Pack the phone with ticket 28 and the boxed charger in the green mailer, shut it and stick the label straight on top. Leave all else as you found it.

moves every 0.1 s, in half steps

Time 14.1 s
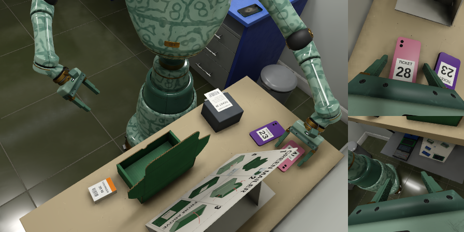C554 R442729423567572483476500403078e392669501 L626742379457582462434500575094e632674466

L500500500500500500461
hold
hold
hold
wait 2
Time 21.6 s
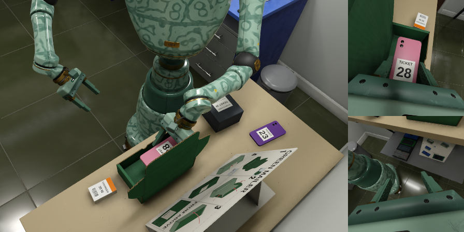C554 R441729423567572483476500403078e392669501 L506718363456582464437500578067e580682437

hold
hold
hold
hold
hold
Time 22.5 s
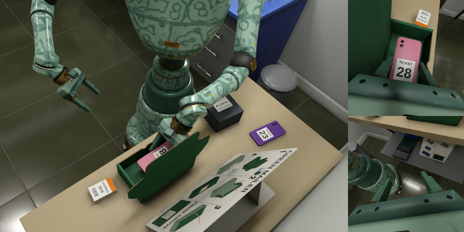C554 R441729423567572483476500403078e392669501 L504726363456582464436500577067e576683438

L501556502
L503544501
L503536501
L501526502
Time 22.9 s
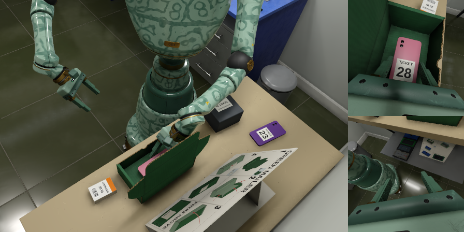C554 R441729423567572483476500403078e392669501 L504737363456582463436500577067e574684439

L501516502
L501508502
L500504500
L500502500500500500511
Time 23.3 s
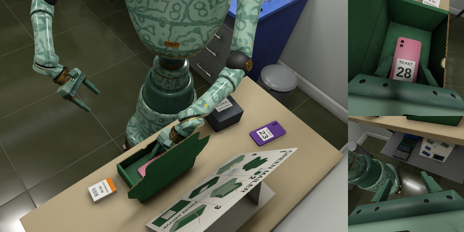C554 R441729423567572483476500403078e392669501 L504740363456582463436500577067e574684440

hold
hold
hold
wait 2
L500470500
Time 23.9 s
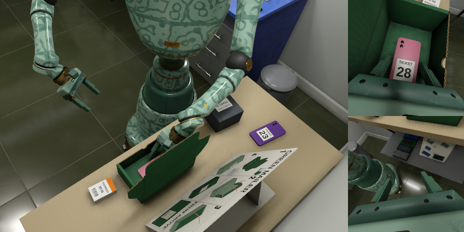C554 R441729423567572483476500403078e392669501 L504740363456582463436500577078e573684440

L501438502
L502414504
L503406507500502500500
L507414514500504500500
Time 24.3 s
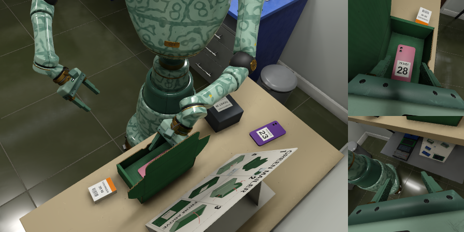C554 R441729423567572483476500403078e392669501 L505723364456582463437501577078e577683438

L513432523502508499500
L520438532502512499500
L526436541502514499460
L535432550501520497460
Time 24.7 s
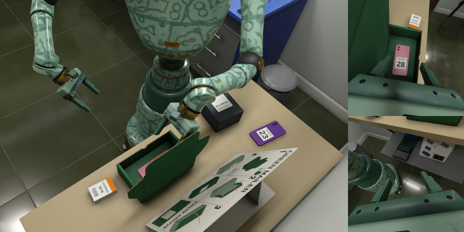C554 R441729423567572483476500403078e392669501 L508710369454582466441501581078e585682438

L544432554503526496465
L546448549503528496500e548486499
L544464536503526496500
L553470523503532496500
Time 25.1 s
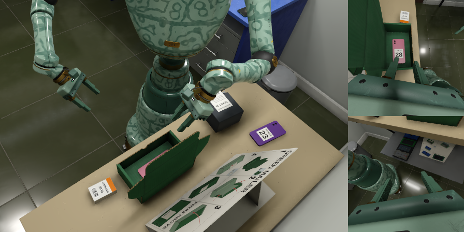C554 R442729423567572483476500403078e392669501 L518697380450583476459502591038e596680438

L569466509503538496500
L580458486503540496500
L584456468504540494500e535446467
L585454455504538494500e522444463
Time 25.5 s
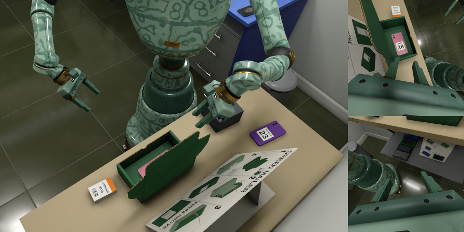C554 R442729423567572483476500403078e392669501 L534689378448585492486501599036e606670434

L578456451503534496500
L565462455501528497500
L547472468501520497500
L526484485501510497500
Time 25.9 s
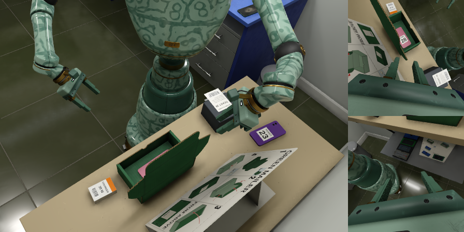C554 R442729423567572483476500403078e392669501 L548681369450586504508500600036e608660427

L509494496499504498500
hold
hold
hold
B501496505
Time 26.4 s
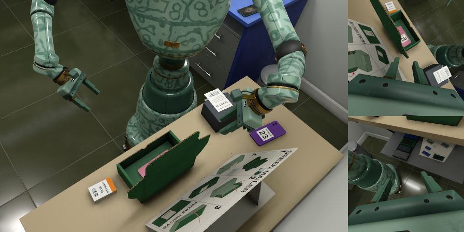C554 R442729423567572483476500403078e392669501 L550680368450587505510500600036e608658426

B503488514
B506479523
L496500500 B509470532
B511463541
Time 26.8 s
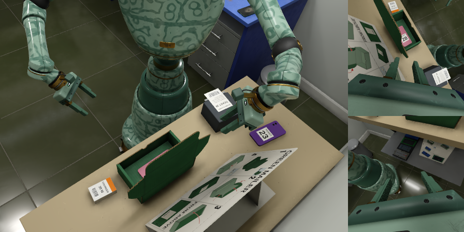C554 R439729417568573488482500402078e384669491 L550680369450587501503500600036e604659431

B513457548
B516450555
B518445561
B519441566
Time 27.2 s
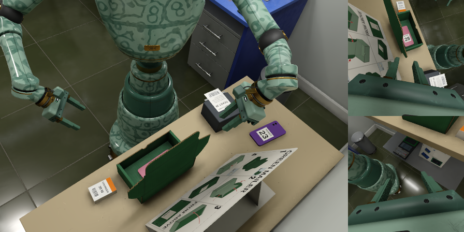C554 R433729400569573499499500400078e367669464 L551680371451587493487500599036e594659441

B520439569
B521436572
B521436571
B520437570
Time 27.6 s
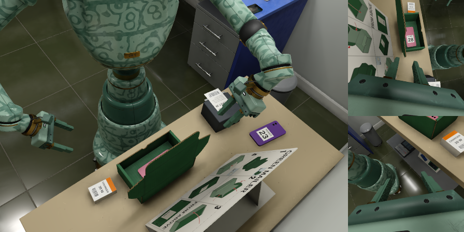C554 R429729377568572514520500402078e352669426 L551680373453587483466500594036e578659451

B520439568
B519442565
B517446560
B515451554
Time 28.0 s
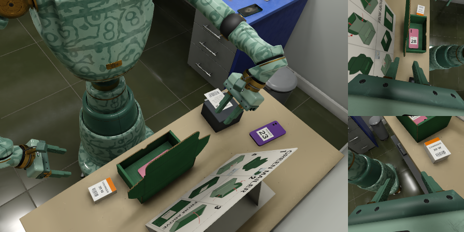C554 R431729355564572527539500408078e345669389 L550681376457587474448500586036e562659458

B513458547
B511465539
B508472531
B505481521
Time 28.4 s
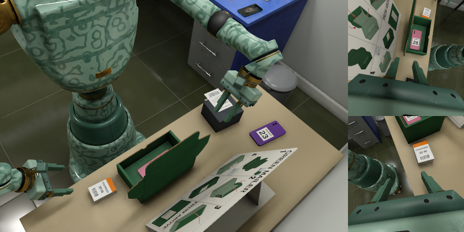C554 R434729342560572534550500413078e344669365 L550681377461587469438500579036e552659460

B503490511
hold
hold
hold
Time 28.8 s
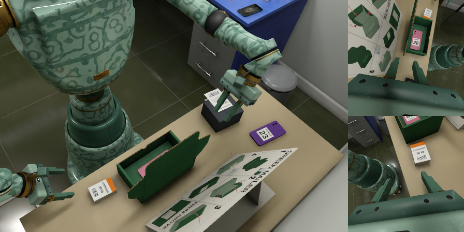C554 R435729340559572535551500414078e345669361 L550681377461587468437500577036e550659460

hold
R528498498
R556498495
R562498494500498500500
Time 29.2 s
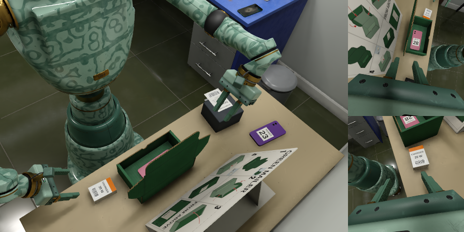C554 R440729340559572535551500414078e349671360 L550680377462587468437500577036e550659460

R556498495
R556496495
R558496496
R560498495499500498500
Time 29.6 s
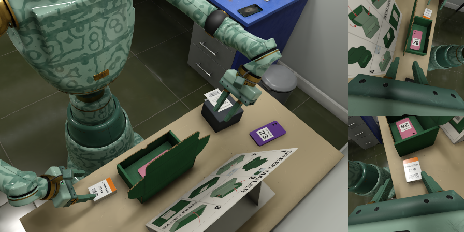C554 R453728339559572536552500415078e360676357 L550680377462587468437500577036e550659460

R554498496
R530498499500500500500
hold
hold
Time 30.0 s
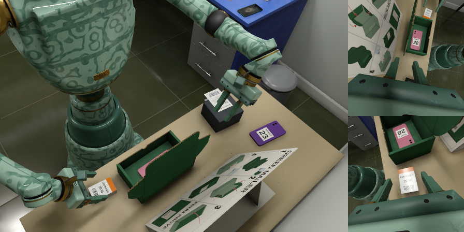C554 R461728339559572537553500415078e366678356 L550681377462587468437500577036e550659460

hold
R501510502
R502522504500498500500
R503530505
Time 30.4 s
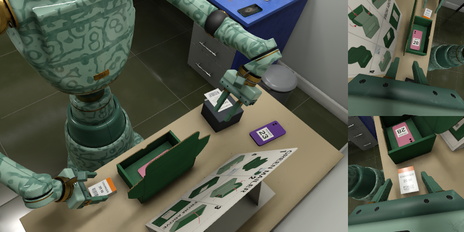C554 R461731339559572537553500415078e367679356 L550681377462587468437500577036e550659460

R504532503
R502530504
R499524503
R500516500
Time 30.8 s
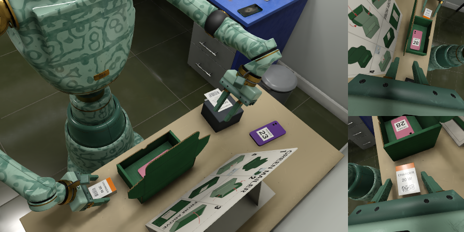C554 R461737339559572537553500415078e369682358 L550681377462587468437500577036e550659460

R500508500
R500504500
hold
hold
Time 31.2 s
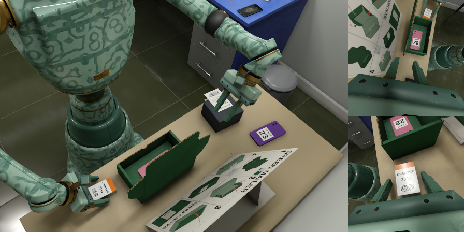C554 R461739339559572537553500415078e370682358 L550681377462587468437500577036e550659460

R500498500500500500461
hold
hold
hold
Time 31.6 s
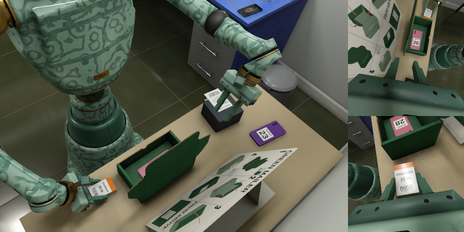C554 R461738339559572537553500415051e370682358 L550681377462587468437500577036e550659460

hold
hold
R500470500 L495512498
R503440501 L491524495
R510424506 L490526494
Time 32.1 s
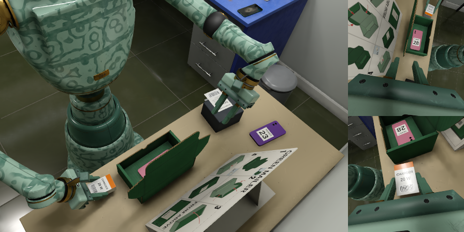C554 R462730339559572537553500415051e368680357 L549684377461587468437500577036e549660460

R516424515 L490526494
R520434515500496500500 L487534491
R520450513 L483538488
R512472507502494499500 L489524492500498500500
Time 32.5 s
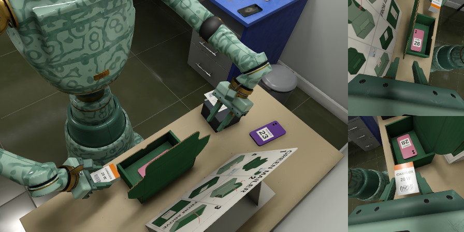C554 R466718342558572538555500416051e367676352 L546691374461587469437500577036e547664459

R513488505502490499500 L495508498
R541498516499490498500
R571502532500492500500
R592500542500494500500
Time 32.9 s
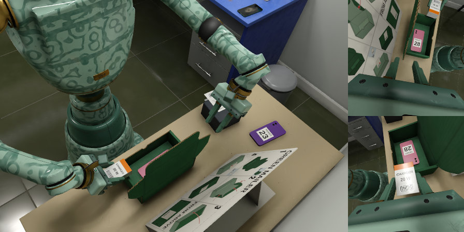C554 R477717347555572543561501421051e376677351 L546692374462587468436500577036e546665459

R599496548
R600494550499498498500e590518512
R596494547e592514515
R581496539498498501500
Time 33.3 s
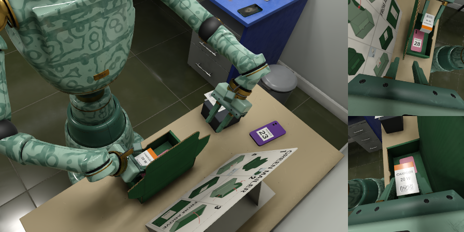C554 R498717357554572544563500422051e395681353 L546692374462587468436500577036e546665459

R560496528
R532496516
R510498506501500497500
hold
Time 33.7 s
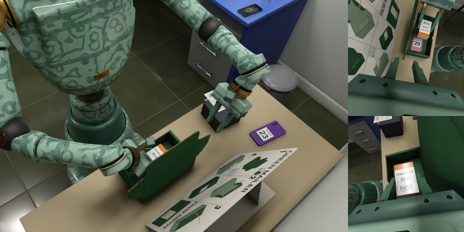C554 R504716360554572544563500422051e403681355 L546692374462587468436500577036e546665459

hold
R497516499
R497536499500498500500
R498550501
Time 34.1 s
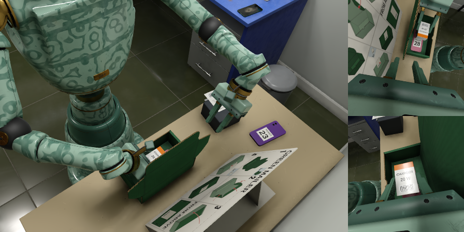C554 R503722360554571545564500423051e404682356 L546692374462587468436500577036e546665459

R498554501
R497548499
R498536501
R498530501
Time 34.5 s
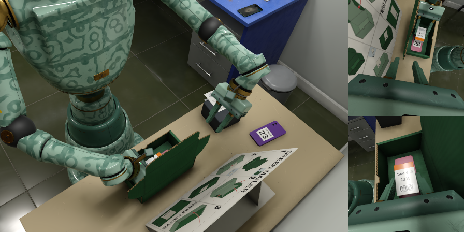C554 R503731360554571545564500423051e405684359 L546692374462587468436500577036e546665459

R498524501
R498518501
R498510501
R500504500
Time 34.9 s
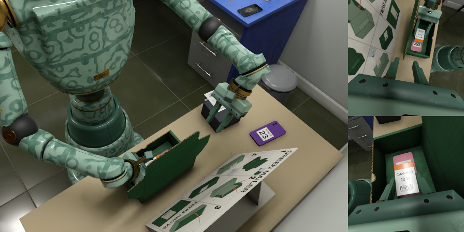C554 R503735360554572544564500423051e406685361 L546692374462587468436500577036e546665459

R501502502500500500511
hold
hold
hold
R498468501
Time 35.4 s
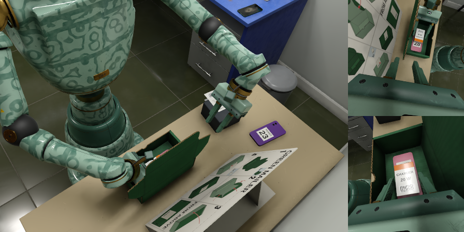C554 R503735360554572544564500423062e406685361 L546692374462587468436500577036e546665459

R497436499
R491414495
R481402494
R465400488
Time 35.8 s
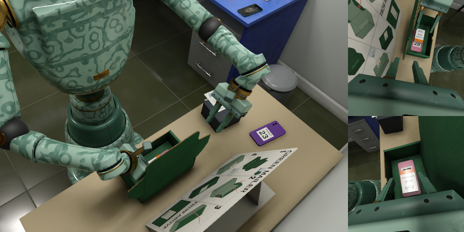C554 R501718359554572544563500423062e401681355 L546692374461587468436500577036e546665459

R452402483
R448404481
R455402480500500500474
R468402480e478458464
